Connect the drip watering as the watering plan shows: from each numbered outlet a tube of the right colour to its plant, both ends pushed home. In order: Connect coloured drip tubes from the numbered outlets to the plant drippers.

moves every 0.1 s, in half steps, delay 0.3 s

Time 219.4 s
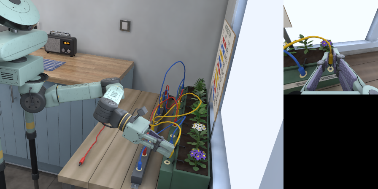C524 R535622426588526461459500409012e477623539

R500516500
R500520500
R498516501
R496512501
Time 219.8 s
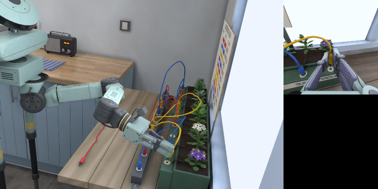C524 R535624426588526461459500409012e477623539

R495512504
R493514504500500500500
R493516504
hold
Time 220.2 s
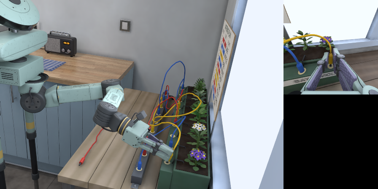C524 R534626426588526461459500409012e477625540

R498514501501500504514
hold
hold
hold
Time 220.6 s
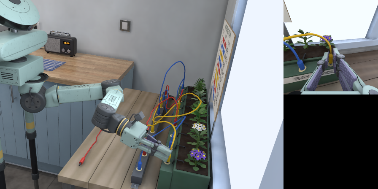C524 R533627427588525460459500409012e477626541

hold
hold
hold
hold
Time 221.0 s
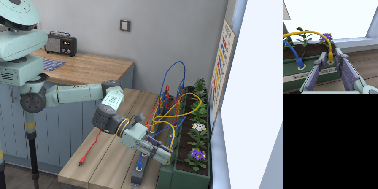C524 R533629427588526460459500409026e477626541

hold
R504496499
R508494498
R506496498
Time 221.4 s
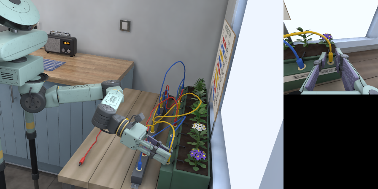C524 R533629427588526461459500409026e477626540

hold
hold
R500500500500500500474
hold
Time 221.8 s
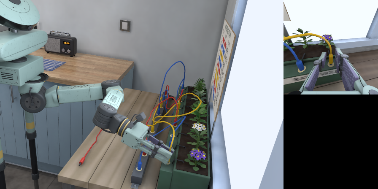C524 R534628427588526461459500409026e477626540

hold
hold
hold
hold
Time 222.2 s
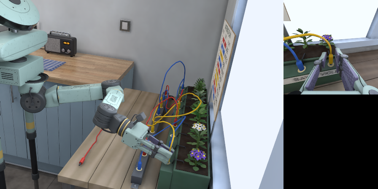C524 R534628427588526461459500409019e477626540

hold
hold
hold
hold
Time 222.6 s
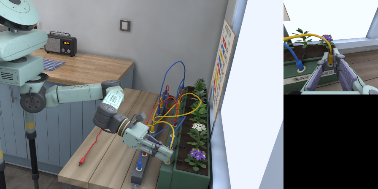C524 R534628426588526460459500409012e477626540

hold
R498502501
R498510501
R498518501
R498522501
R498524501
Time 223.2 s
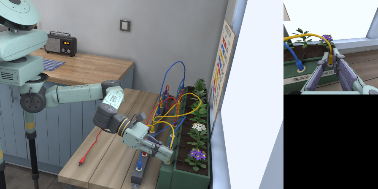C524 R534628426588526460459500409011e477626540

R498526501503500503500
R500528500
hold
R500520500
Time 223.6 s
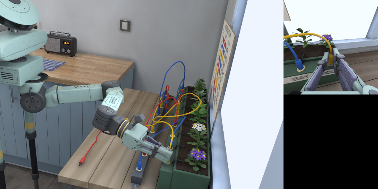C524 R534629427589524460459500409011e478628540

R500510500e498488501
R500502500
hold
hold
